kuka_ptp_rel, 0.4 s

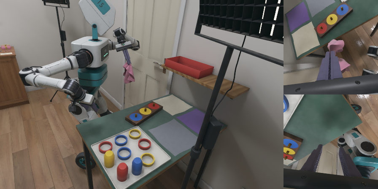R joints 101 127 -96 109 -60 98 87, 190 -462 159, 10 57 -82, -98 17 0, 50. L joints 88 25 -52 137 85 -107 38, 336 29 305, 42 -33 -85, -87 -42 -26, 2. Torso joints 336. Base. Camera 524 -1250 723, -4 88 -48, 99 9 8

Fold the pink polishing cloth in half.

R: PTP_REL {A1 -0.01, A2 -0.24, A3 -0.10, A4 -0.13, A5 -0.01, A6 -0.08, A7 0.09}
L: PTP_REL {A1 -0.15, A2 0.08, A3 -0.09, A4 -0.20, A5 -0.16, A6 0.10, A7 -0.30}
L: GRIP(0.6)
SET_base({forward -58.5, left -4.3, turn_left 8.28})
